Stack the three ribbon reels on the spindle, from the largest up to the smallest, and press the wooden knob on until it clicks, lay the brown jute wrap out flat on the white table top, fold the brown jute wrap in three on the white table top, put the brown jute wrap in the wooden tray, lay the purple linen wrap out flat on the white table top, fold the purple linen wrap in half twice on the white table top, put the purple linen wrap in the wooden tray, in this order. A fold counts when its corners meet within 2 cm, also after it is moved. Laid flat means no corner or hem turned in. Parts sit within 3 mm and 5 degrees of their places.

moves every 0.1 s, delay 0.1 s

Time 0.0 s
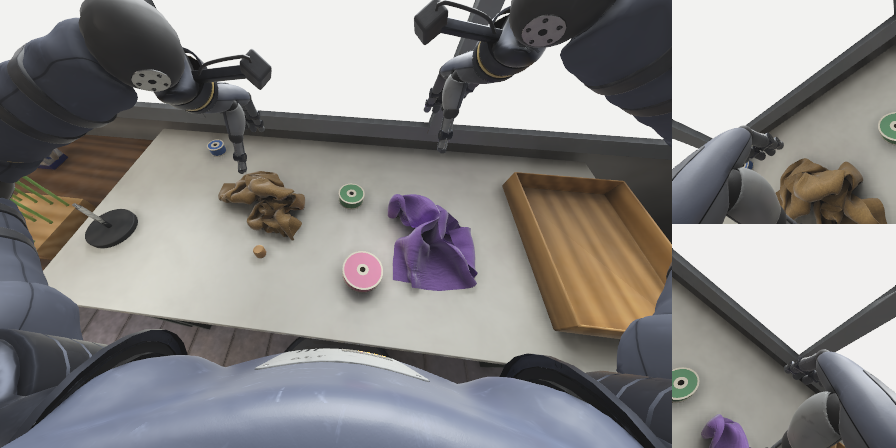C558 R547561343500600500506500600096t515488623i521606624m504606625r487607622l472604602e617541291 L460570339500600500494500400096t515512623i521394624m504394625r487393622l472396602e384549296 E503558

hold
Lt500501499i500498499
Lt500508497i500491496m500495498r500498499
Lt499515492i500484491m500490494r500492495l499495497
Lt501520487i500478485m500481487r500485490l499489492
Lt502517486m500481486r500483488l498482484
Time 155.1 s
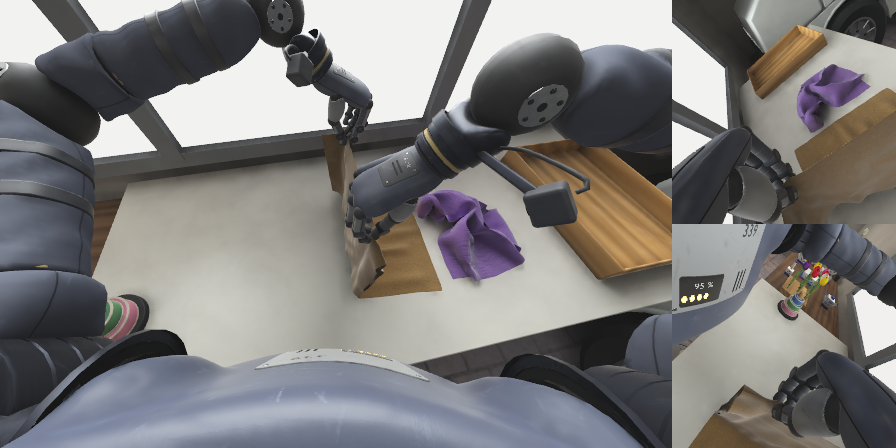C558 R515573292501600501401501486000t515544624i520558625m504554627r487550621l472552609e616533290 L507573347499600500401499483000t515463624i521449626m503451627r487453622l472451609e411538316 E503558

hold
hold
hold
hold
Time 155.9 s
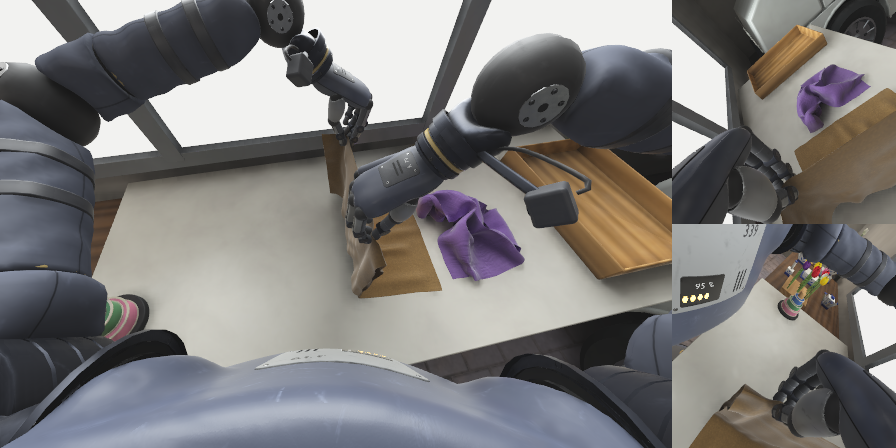C558 R515573292501600501401501486000t515544624i520558625m504554627r487550621l472552609e617533290 L507573347499600500401499483000t515463624i521449626m503451627r487453622l472451609e411538316 E503558

hold
hold
hold
hold
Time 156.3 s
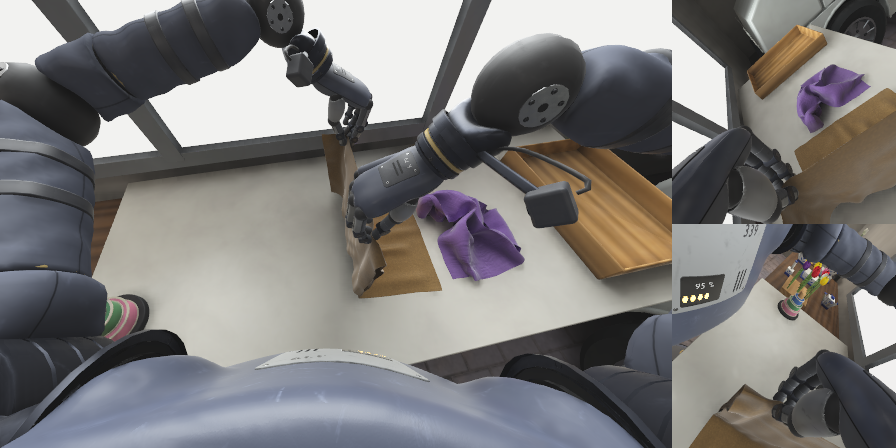C558 R515573292501600501401501486000t515544624i520558625m504554627r487550621l472552609e617533290 L507573347499600500401499483000t515463624i521449626m503451627r487453622l472451609e411538316 E503558

hold
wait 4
R508512501e508506493 L509512504
R519524503e516513484 L520524506
R527533505499501500500 L528533507500501501500
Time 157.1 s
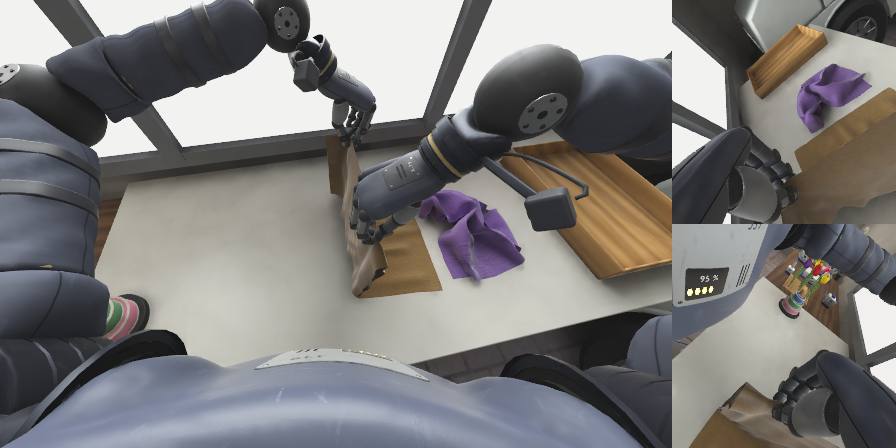C558 R518576293501600501401501486000t515544624i520558625m504554627r487550621l472552609e619534289 L510576348499600500401499483000t515463624i521449626m503451627r487453622l472451609e413539317 E503558

R531537505 L532538509
R532539505500501500500 L532540509500501500500
R531540504500501499500 L531539508501501499500e529517508
R530540503500501499500 L531539508
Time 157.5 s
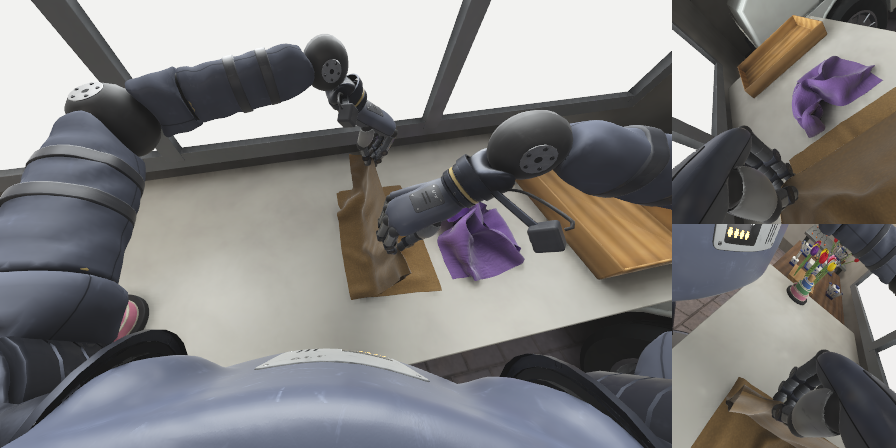C558 R531591295501600501401501487000t515544624i520558625m504554627r487550621l472552609e628544277 L524591351498600499401498485000t515463624i522449626m503451627r487453622l472451609e425546321 E503558

R530540503e515513470 L530541508
R530542503 L529542507
R529542502 L527541507
R524535501 L522535506
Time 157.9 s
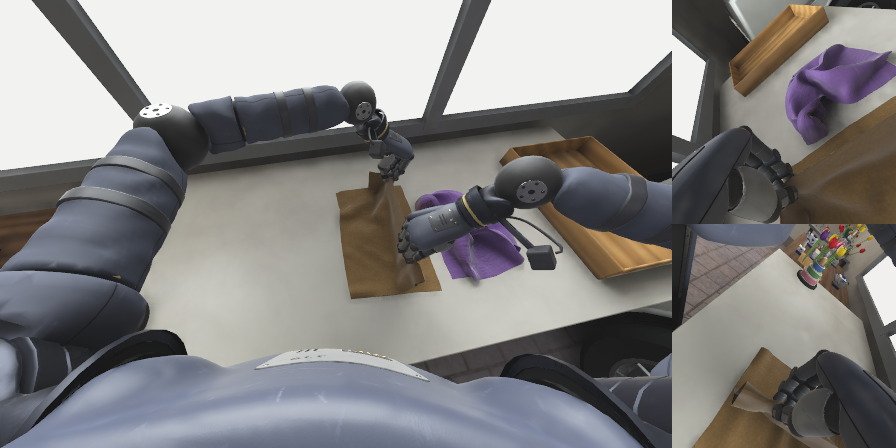C558 R544609297501600501401501488000t515544624i520558625m504554627r487550621l472552609e634550264 L538609353498600500401498485000t515463624i522449626m503451627r487453622l472451609e439554323 E503558

R518527500 L516526505501500500500
R509516499 L507515503
hold
R500502498
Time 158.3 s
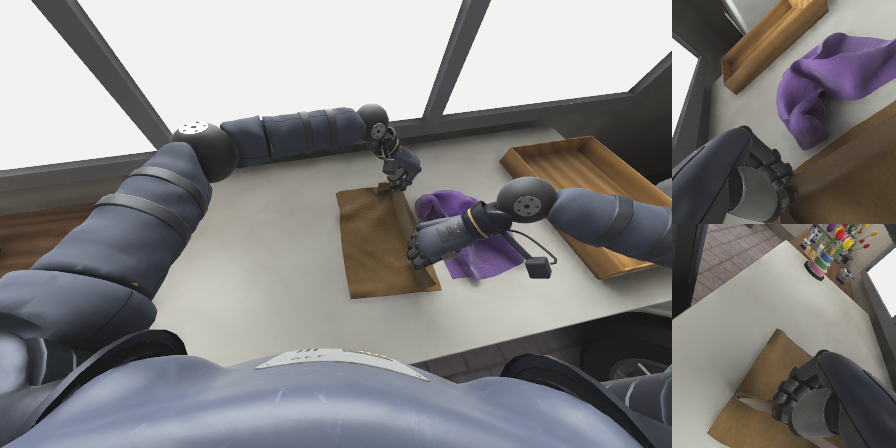C558 R550618298501600501401501488000t515544624i520558625m504554627r487550621l472552609e636553258 L544618354498600500401498485000t515463624i522449626m503451627r487453622l472451609e447561322 E503558

hold
hold
hold
hold
